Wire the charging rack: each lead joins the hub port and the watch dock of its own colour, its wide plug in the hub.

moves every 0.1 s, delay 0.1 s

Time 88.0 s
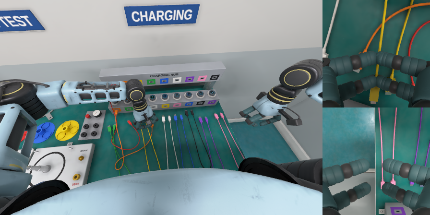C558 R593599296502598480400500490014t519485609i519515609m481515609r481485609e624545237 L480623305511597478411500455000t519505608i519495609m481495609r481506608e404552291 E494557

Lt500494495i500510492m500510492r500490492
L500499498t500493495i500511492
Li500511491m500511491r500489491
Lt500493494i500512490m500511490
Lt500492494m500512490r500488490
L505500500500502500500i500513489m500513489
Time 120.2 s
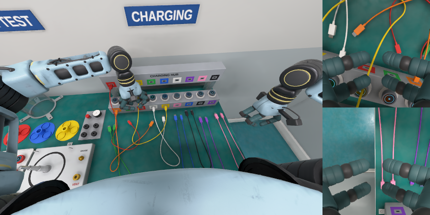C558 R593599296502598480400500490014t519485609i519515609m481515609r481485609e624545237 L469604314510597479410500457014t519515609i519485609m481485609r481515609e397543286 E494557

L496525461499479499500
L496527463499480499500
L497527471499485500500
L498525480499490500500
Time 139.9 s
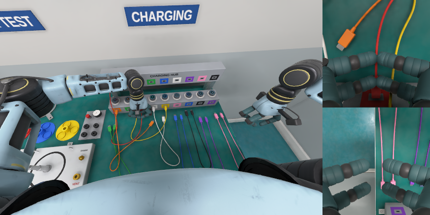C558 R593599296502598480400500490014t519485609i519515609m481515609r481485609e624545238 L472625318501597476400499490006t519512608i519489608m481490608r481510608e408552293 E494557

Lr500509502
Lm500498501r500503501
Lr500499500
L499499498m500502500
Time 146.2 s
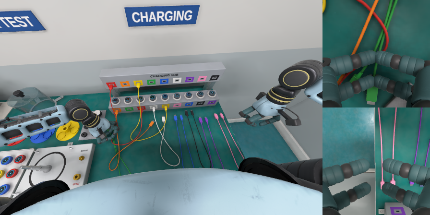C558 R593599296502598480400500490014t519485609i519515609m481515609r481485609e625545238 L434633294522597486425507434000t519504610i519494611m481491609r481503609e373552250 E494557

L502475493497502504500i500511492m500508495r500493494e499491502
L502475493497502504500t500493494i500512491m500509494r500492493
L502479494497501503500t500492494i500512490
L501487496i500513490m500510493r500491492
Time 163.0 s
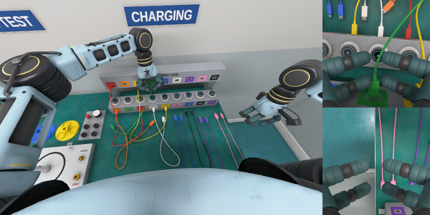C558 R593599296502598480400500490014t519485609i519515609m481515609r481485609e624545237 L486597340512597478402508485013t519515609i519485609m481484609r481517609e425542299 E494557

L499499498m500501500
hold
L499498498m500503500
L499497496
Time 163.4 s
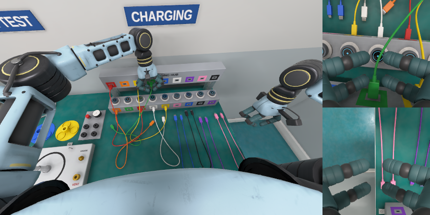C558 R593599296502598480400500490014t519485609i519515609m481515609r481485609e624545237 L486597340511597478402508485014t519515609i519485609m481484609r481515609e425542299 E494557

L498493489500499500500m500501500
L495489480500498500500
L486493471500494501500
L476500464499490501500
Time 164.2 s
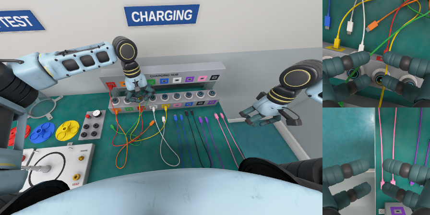C558 R593599296502598480400500490014t519485609i519515609m481515609r481485609e625545237 L473599321513597480406506466014t519515609i519485609m481485609r481515609e402541290 E494557

L460518461498484502500
L460518461498484502500
L460517462497484502500
L459518462497484502500
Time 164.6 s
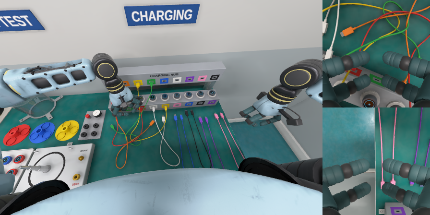C558 R593599296502598480400500490014t519485609i519515609m481515609r481485609e624545237 L459605308515597482415504448014t519515609i519485609m481485609r481515609e387543277 E494557

L460519463498484502500
L463521464498485501500
L470527471498488501500
L479533480498492501500
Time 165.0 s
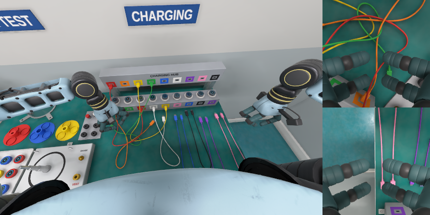C558 R593599296502598480400500490014t519485609i519515609m481515609r481485609e625545238 L447612297517597483425502434014t519515609i519485609m481485609r481515609e377546262 E494557

L488535489
L495531495e500506500
L498520498
hold
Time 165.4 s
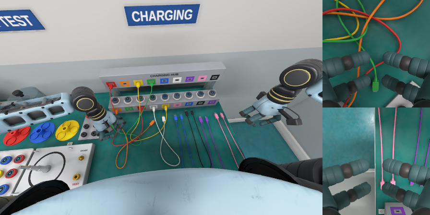C558 R593599296502598480400500490014t519485609i519515609m481515609r481485609e625545238 L444623294517597482427500431014t519515609i519485609m481485609r481515609e376549259 E494557

hold
L500500499
hold
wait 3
L501500499
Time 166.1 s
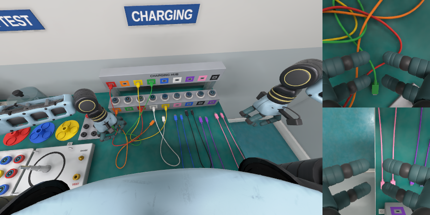C558 R593599296502598480400500490014t519485609i519515609m481515609r481485609e625545238 L444623294517597482427500431014t519515609i519485609m481485609r481515609e376549260 E494557

hold
L501500500500499500500
hold
hold
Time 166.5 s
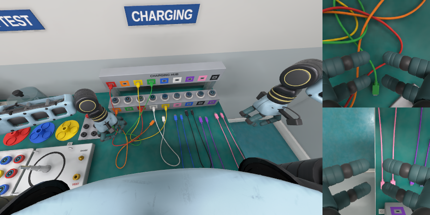C558 R593599296502598480400500490014t519485609i519515609m481515609r481485609e625545238 L444623294517597482428500431014t519515609i519485609m481485609r481515609e376549260 E494557

L499499499
L497501500500501499500t500499499i500502499m500502499r500498499
L493506504498503497500t500494496i500509494m500509494r500491494
L490511508496505496500t500498499i500504498m500504498r500496498
L489515510495506496500t500493496i500511493m500511493r500490493
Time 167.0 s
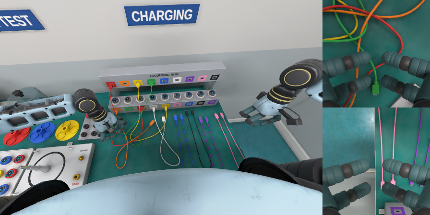C558 R593599296502598480400500490014t519485609i519515609m481515609r481485609e625545238 L443625295519596480427500432007t519512607i519489607m481489607r481511607e376550260 E494557

L490517508496505497500t500500501i500501501m500501501r500500501
L493517506t500495497i500507496m500507496r500493496
L496514503t500502504i500495505m500495505r500504505
L498510502t500502503i500495504r500504504
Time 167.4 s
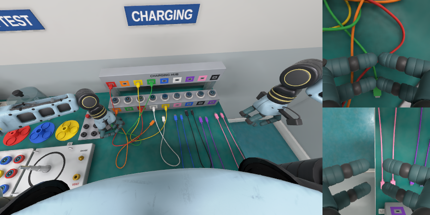C558 R593599296502598480400500490014t519485609i519515609m481515609r481485609e625545237 L440630298521594475423500436000t519508606i519494605m481494605r481507605e377552262 E494557

L499506500m500494505
Lm500495503
hold
hold
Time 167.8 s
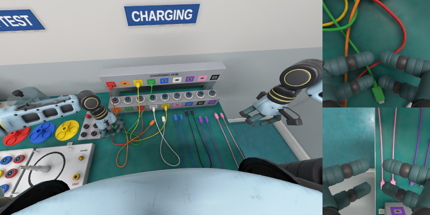C558 R593599296502598480400500490014t519485609i519515609m481515609r481485609e625545238 L440632299521595475423500436006t519511609i519489609m481488610r481511609e377552263 E494557

hold
L500500500499497499500
L500499502498494498500m500501500
L500499503497490497500
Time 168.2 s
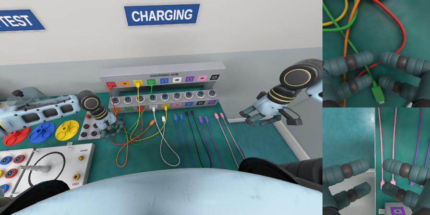C558 R593599296502598480400500490014t519485609i519515609m481515609r481485609e625545238 L440632299521594475424500435006t519511609i519489609m481486610r481511609e377552262 E494557

L500499504497488497500
L500499503498488497500m500501499
L499499503498490497500m500501499
hold
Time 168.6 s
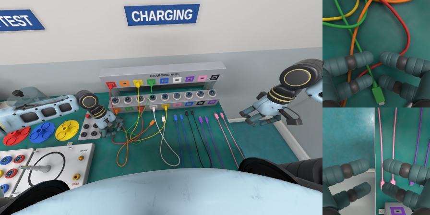C558 R593599296502598480400500490014t519485609i519515609m481515609r481485609e625545238 L440632300528593475434500425006t519511609i519489609m481488610r481511609e377553261 E494557

hold
Lm500501500
hold
hold
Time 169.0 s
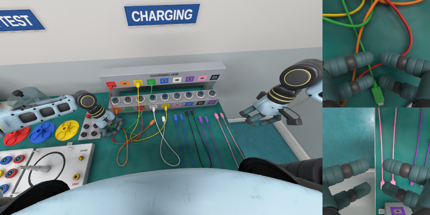C558 R593599296502598480400500490014t519485609i519515609m481515609r481485609e625545238 L440632301530592475436500423006t519511609i519489609m481489609r481511609e377553261 E494557

L500498500499500499500t500502500i500498500m500498500r500502500
hold
L499497501498500498500m500497500
L499497501498500498500
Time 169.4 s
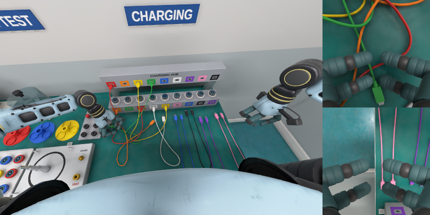C558 R593599296502598480400500490014t519485609i519515609m481515609r481485609e625545238 L440631301531591474436500423009t519513609i519487609m481487609r481513609e377553261 E494557

L499498500499500498500m500498500
hold
hold
hold
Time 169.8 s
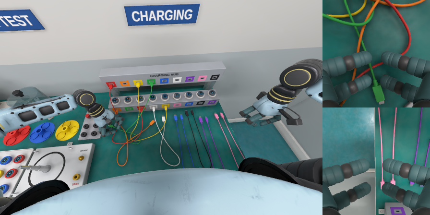C558 R593599296502598480400500490014t519485609i519515609m481515609r481485609e625545238 L440631301533591473436500423010t519513609i519487609m481486609r481513609e377553261 E494557

L499498501497500497500
L499497501495500494500t500495500i500505500m500505500r500495500
hold
Lt500495500i500505500m500505500r500495500
Lt500495500i500505500m500505500r500495500
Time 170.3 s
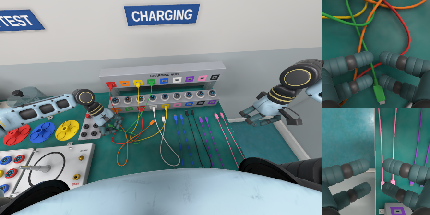C558 R593599296502598480400500490014t519485609i519515609m481515609r481485609e625545238 L440630301537588469436500423002t519509609i519491609m481489609r481509609e377554261 E494557

Lt500495500i500505500m500505500r500495500
Lt500495500i500505500m500505500r500495500
L500499499t500494499i500505499m500505499r500495500
Li500506499m500506499r500495500
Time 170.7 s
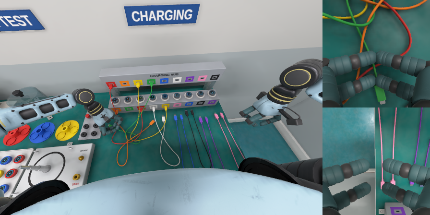C558 R593599296502598480400500490014t519485609i519515609m481515609r481485609e625545238 L440630301537587469436500423000t519505611i519493611m481493610r481505610e377554261 E494557

Li500507498m500506499r500495499
L499499499m500507498
L499498499t500494495i500508493m500508494r500492494
Lt500489489i500516485m500515485r500485485
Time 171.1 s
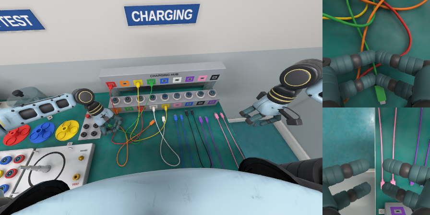C558 R593599296502598480400500490014t519485609i519515609m481515609r481485609e625545238 L440630301537587469436500423000t519505612i519493612m481494612r481505612e377553261 E494557

L500497499t500484485i500521477m500521477r500479477
L502489498t500484484i500522475m500522475r500478475
L505480497
L507474496i500522476r500479477
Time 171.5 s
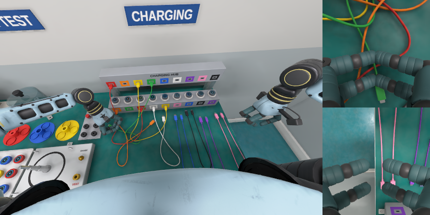C558 R593599296502598480400500490014t519485609i519515609m481515609r481485609e625545238 L440628301537587469436500423000t519503610i519494611m481495610r481504610e376553260 E494557

L508474496e498490498
L505482496
Lm500521477
hold
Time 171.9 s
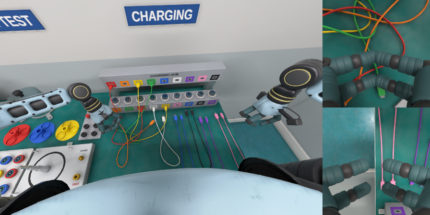C558 R593599296502598480400500490014t519485609i519515609m481515609r481485609e625545238 L442620300537588469436500423000t519503610i519494611m481495610r481504610e376550260 E494557

Lt500501499i500502498m500501498r500500499
Lt500502499i500501498m500500498r500501499
Lt500501498i500502497m500502497r500499497
Lt500496495i500508492m500508492r500493492
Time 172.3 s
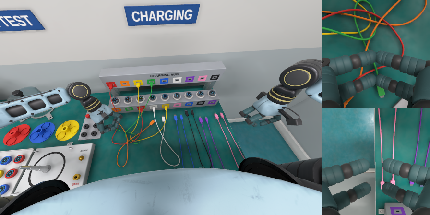C558 R593599296502598480400500490014t519485609i519515609m481515609r481485609e625545238 L442620300537587469436500423000t519506609i519494609m481494609r481505609e376550260 E494557

Lr500493493
L499504499502502502500t500500497i500503495m500503495r500498496
L497509499505505504500t500507500i500495499m500495499r500506499
L495515498509509507500t500511501i500489501m500489501r500511501
L493519497512512509500t500507502i500492502m500492502r500508502
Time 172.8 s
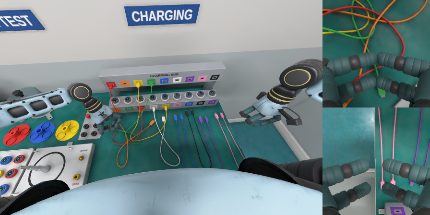C558 R593599296502598480400500490014t519485609i519515609m481515609r481485609e625545238 L442623300532590472432501426004t519511608i519491608m481490608r481510607e376550260 E494557

L493520497513513509500t500502501i500496501m500496501
L493520498512512508500r500500501
L494519499509508506500i500501500m500501500
L496518500t500499500m500502500
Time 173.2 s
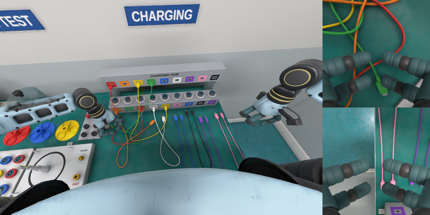C558 R593599296502598480400500490014t519485609i519515609m481515609r481485609e625545238 L439630300520596481422504437011t519513609i519486609m481486609r481514609e376551260 E494557

L497514501503502502500t500499500i500501500r500499500
L497509502t500499500i500501500r500499500
Lt500499500m500501500r500499500
L499501500500500500500i500501500m500501500
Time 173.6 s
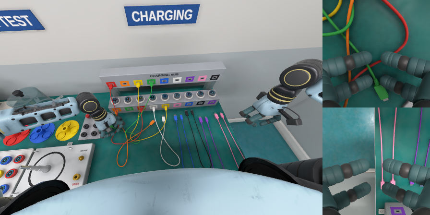C558 R593599296502598480400500490014t519485609i519515609m481515609r481485609e625545238 L438634300518597483421504439009t519512609i519488609m481488609r481512609e377553261 E494557

Lt500499500i500501500m500502500r500499500
Lr500499500
Lr500498500
hold
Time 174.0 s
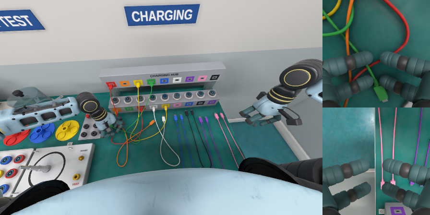C558 R593599296502598480400500490014t519485609i519515609m481515609r481485609e625545238 L438634301518597483421504438007t519511609i519488609m481489609r481512609e377553261 E494557

Lm500501500
hold
hold
hold
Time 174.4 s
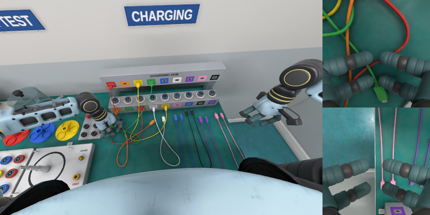C558 R593599296502598480400500490014t519485609i519515609m481515609r481485609e625545238 L438634300518597483421504438007t519511609i519488609m481489609r481511609e377553261 E494557

L500498500501500499500
L500496500501499498500m500501500
L500495499t500497498i500505497m500505497r500495497
L499497499t500493495i500511492m500511492r500488492
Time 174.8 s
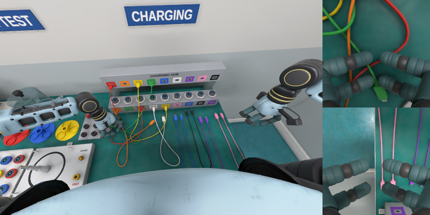C558 R593599296502598480400500490014t519485609i519515609m481515609r481485609e625545238 L438633301520597484422505438005t519511608i519489608m481490609r481510609e376552260 E494557

Lt500489491i500516486m500516486r500483486
Lt500491494i500513490m500513489r500487489
L500501499t500503504i500495505m500496503r500504503
L500503499
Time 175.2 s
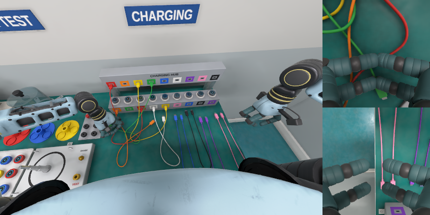C558 R593599296502598480400500490014t519485609i519515609m481515609r481485609e625545238 L438633301520597484422506438000t519507606i519495605m481494606r481505606e376552260 E494557

L500504499501500499500r500504503
L500504499
Lr500502501
hold
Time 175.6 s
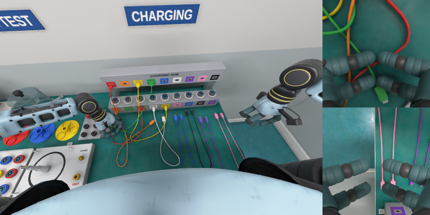C558 R593599296502598480400500490014t519485609i519515609m481515609r481485609e625545238 L438634301521597485422507438002t519509609i519491609m481491608r481509609e376553259 E494557

hold
Lt500495500i500505500m500504501r500496501
hold
Lt500495500i500505500m500504500r500495500
Lt500495500i500505500m500500499r500501500
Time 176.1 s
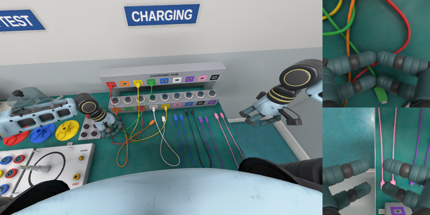C558 R593599296502598480400500490014t519485609i519515609m481515609r481485609e625545238 L438634301521597485422507438000t519506610i519493610m481493610r481507609e376553259 E494557

Lt500494499i500506499m500500499
L500500499
L499499499t500496496i500507494m500506497r500494497
Lt500496495
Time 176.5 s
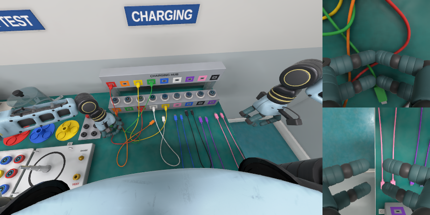C558 R593599296502598480400500490014t519485609i519515609m481515609r481485609e625545238 L438634301521597485422507438000t519504612i519493612m481492609r481507609e376553259 E494557

L500498500
hold
L500497499
L501493498
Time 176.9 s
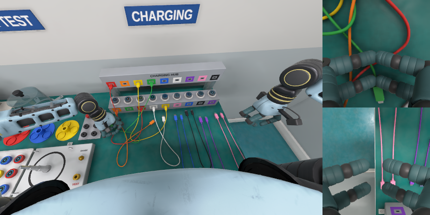C558 R593599296502598480400500490014t519485609i519515609m481515609r481485609e625545238 L438633301521597485422507438000t519505610i519494610m481493609r481506609e376553259 E494557

L502486497499501501500
L504479496498501503500
L505474496497501504500e501488506
L505474496497501504500e502488507
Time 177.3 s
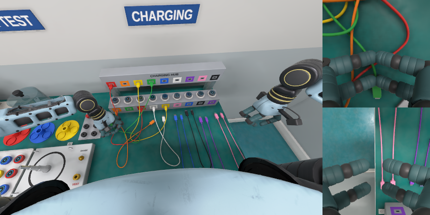C558 R593599296502598480400500490014t519485609i519515609m481515609r481485609e625545238 L439628300519597483421504438000t519505610i519494610m481494609r481505609e376551260 E494557

L504478497e502492505
L503487497498501502500
hold
hold
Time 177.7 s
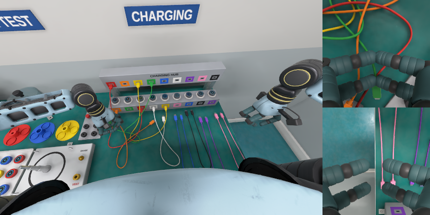C558 R593599296502598480400500490014t519485609i519515609m481515609r481485609e625545238 L440622299515597481421500439000t519505610i519494610m481493609r481505609e376549261 E494557

hold
hold
hold
hold
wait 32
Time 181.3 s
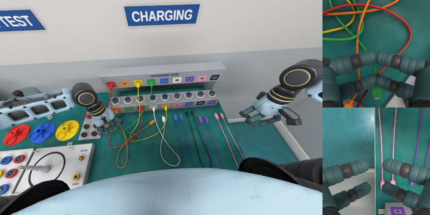C558 R593599296502598480400500490014t519485609i519515609m481515609r481485609e625545238 L440622299515597480421500439000t519505610i519494610m481493609r481505609e377549261 E494557

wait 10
L502490491500501500500
L505482485500504500500
L510480486501510500500
L515484492500516501500
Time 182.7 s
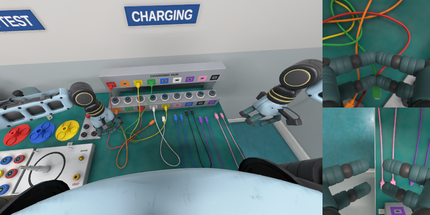C558 R593599296502598480400500490014t519485609i519515609m481515609r481485609e625545238 L442617296514597480418500443000t519505610i519494610m481493609r481505609e376547260 E494557

L518489501500521501500
L519494507500523501500
L518497510501523501500
L518499510501523501500
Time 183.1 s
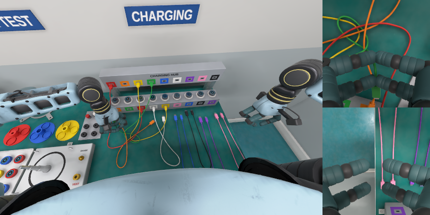C558 R593599296502598480400500490014t519485609i519515609m481515609r481485609e625545238 L448615297507597477406499466000t519505610i519494610m481494609r481505609e381547269 E494557

L517501512501523501500e522496530
L517505515501522501500e523498528
L513513519501518501500
L509521522501513501500
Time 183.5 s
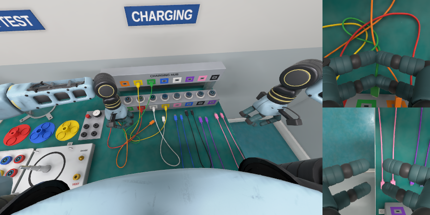C558 R593599296502598480400500490014t519485609i519515609m481515609r481485609e624545238 L454616302499597477400497492000t519505610i519494610m481494609r481505609e389547279 E494557

L504525521
L501524518501503500500
L499516511
hold
